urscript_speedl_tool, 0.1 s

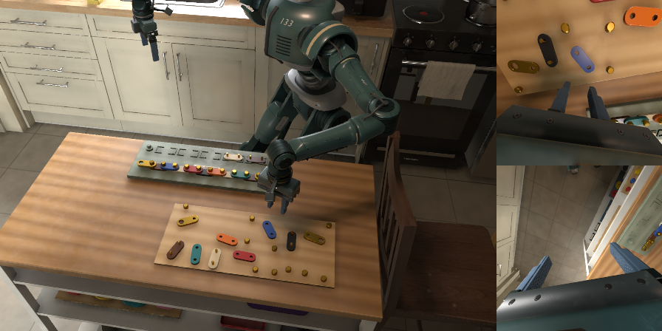R -345 774 1357, 0 100 0, 46 0 -89, 110. L 84 967 803, 0 100 0, -84 0 54, 34. Base. Camera 1043, 0 71 71, 100 0 0

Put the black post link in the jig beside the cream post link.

speedl(in_tool([0.000, 0.000, 0.000, 0.00, 0.00, 0.00]), a=5) # right
rq_move(0) # right
speedl(in_tool([0.105, -0.148, 0.005, -0.01, -0.01, -0.71]), a=5) # left
rq_move(177) # left
set_base([0.000, 0.000, 0.00])
